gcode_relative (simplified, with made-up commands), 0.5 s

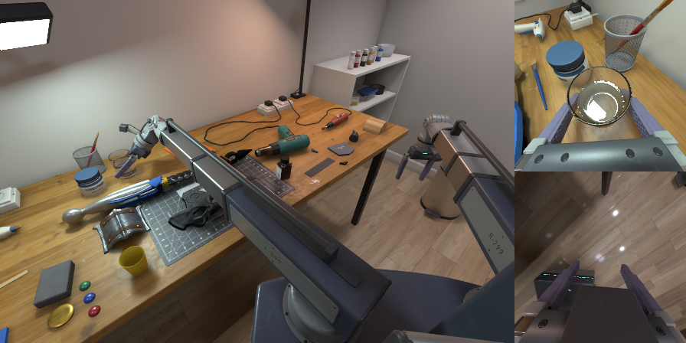R 649 -260 693, 0 0 -100, 0 -100 0, 80. L 493 882 777, -27 71 -64, 93 35 0, 80. Camera -158 262 1313, 78 11 -62, 12 -99 -2

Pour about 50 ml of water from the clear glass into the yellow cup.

T2 G91 G1 X0.1 Y0.3 Z0.3 A0.1 B0.1 C0.0 S32.3
